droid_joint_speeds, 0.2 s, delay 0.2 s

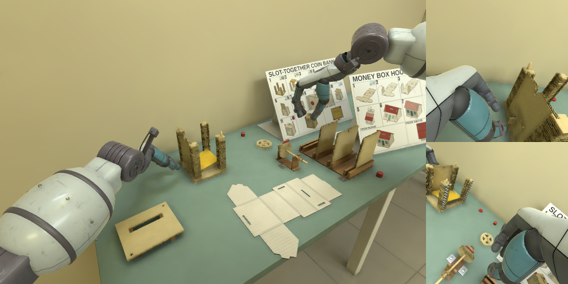R joints 134 65 -90 109 82 -60 25, 770 -282 185, 1 2 -100, 92 39 2, 22, tips 22 37 153, 30 79 154, 6 79 154. L joints 97 54 -66 100 59 -41 80, 874 174 61, 15 -70 -70, -97 -25 5, 10, tips 21 -37 153, 23 -80 155, 9 -54 93. Torso joints 279. Base. Camera 209 265 517, 81 -30 -51, -37 -93 -6

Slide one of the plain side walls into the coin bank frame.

[-0.06, 0.19, 0.02, 0.09, -0.24, -0.11, 0.31, 0.82, 0.000, 0.000, 0.000, 0.000, 0.000, 0.000, 0.000, 0.000, 0.000, 0.00, 0.00, 0.00, 0.00, 0.00, 0.00, 0.00, 0.92, 0.000, 0.000, 0.000, 0.000, 0.000, 0.000, 0.000, 0.000, 0.000, 0.000, 0.000, 0.000, 0.00]
